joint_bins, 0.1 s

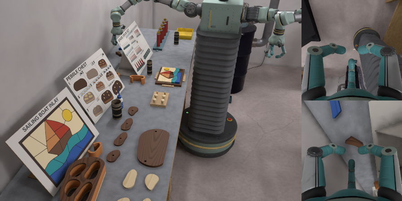R joints 22 110 -76 67 -62 64 65, 138 -778 91, 0 0 -100, 73 68 0, 34, tips 0 -25 133, 22 12 133, -22 12 133. L joints 122 73 -111 126 -114 113 -38, 358 357 225, 0 0 -100, 61 -79 0, 33, tips 0 24 133, 21 -12 133, -21 -13 133. Torso joints 436. Base. Camera 2134 83 981, -80 -23 -55, -28 96 0

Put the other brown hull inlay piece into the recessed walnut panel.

128 124 125 126 130 124 129 61 128 128 128 128 128 128 128 128 128 128 128 128 128 128 128 128 60 128 128 128 128 128 128 128 128 128 128 128 128 128
